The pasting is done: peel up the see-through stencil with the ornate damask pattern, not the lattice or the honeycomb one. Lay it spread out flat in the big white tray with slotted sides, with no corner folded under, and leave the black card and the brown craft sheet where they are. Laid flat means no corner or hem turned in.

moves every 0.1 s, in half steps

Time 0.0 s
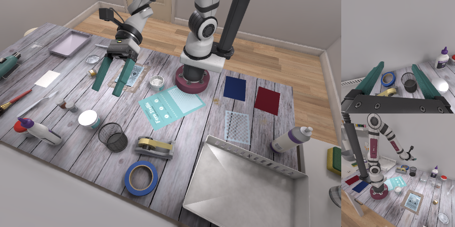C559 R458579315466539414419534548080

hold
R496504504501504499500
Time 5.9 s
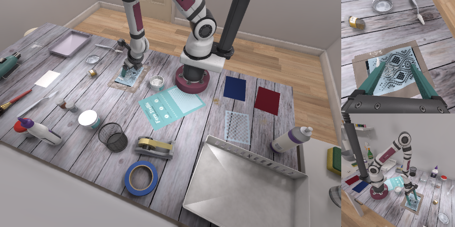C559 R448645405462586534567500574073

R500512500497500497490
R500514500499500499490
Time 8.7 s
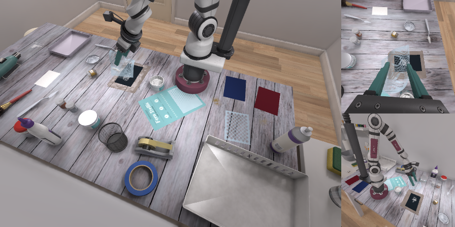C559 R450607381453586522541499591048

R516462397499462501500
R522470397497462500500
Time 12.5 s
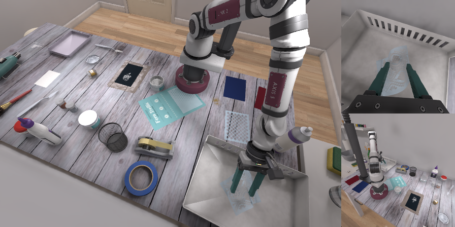C559 R560639260490582444402500517048

hold
R500500500500500500532
hold
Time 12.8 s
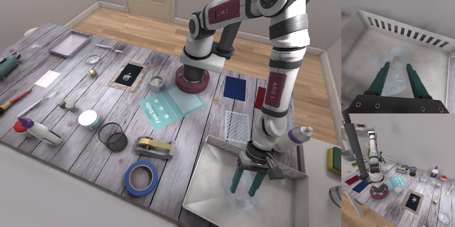C559 R560639260490582444402500517050

hold
hold
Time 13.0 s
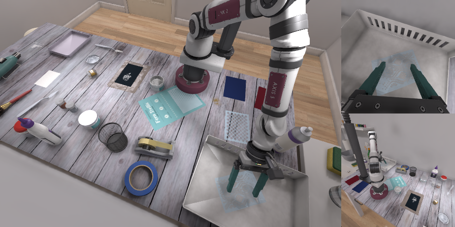C559 R560639260490582444402500517079

hold
hold
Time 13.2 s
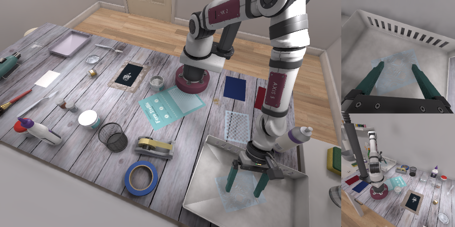C559 R560639260490582444402500517080

hold
hold
R500492500
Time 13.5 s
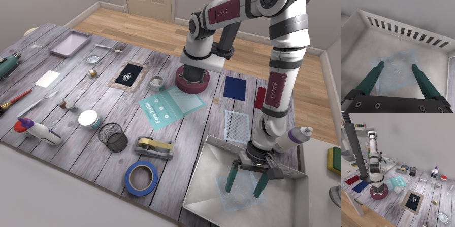C559 R560639260490582444402500517080

R500476500
R500458503
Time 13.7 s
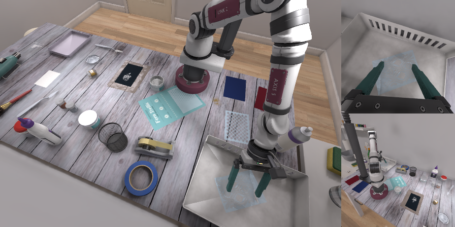C559 R560636260490582444402500517080

R501442507
R503428514
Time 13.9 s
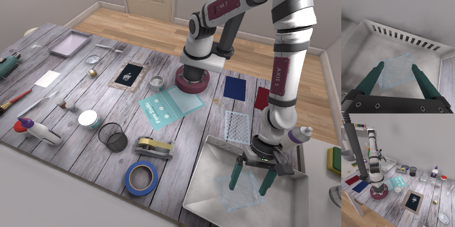C559 R560629262490582444402500517080

R504418524
R504420530
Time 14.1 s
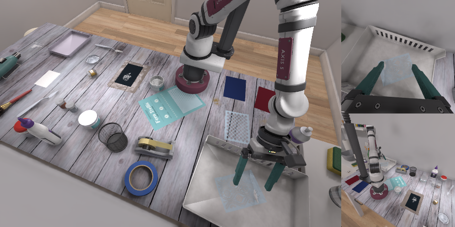C559 R561619264490582443402500517080

R505432531
R505450528
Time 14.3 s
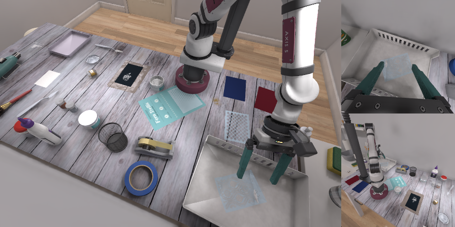C559 R561612268490582443402500517080

R504468521
R503482514
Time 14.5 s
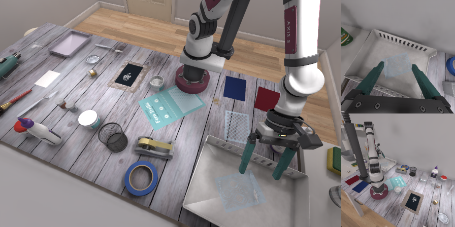C559 R562610270490582444402500517080

hold
hold
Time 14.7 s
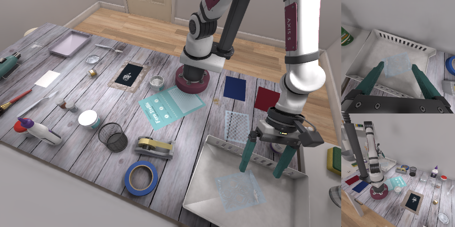C559 R562609270490582444402500517080

hold
hold
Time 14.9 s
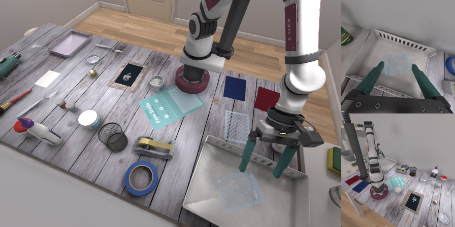C559 R562609270490582444402500517080

hold
hold
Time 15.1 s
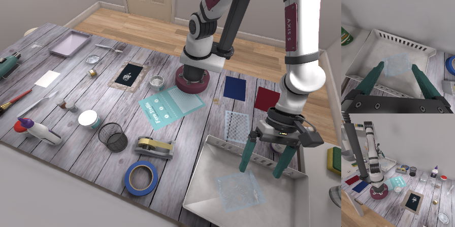C559 R562609270490582444402500517080

hold
hold
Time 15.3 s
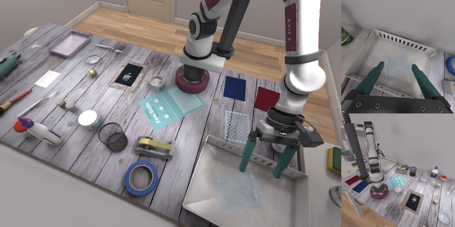C559 R562609270490582444402500517080

done
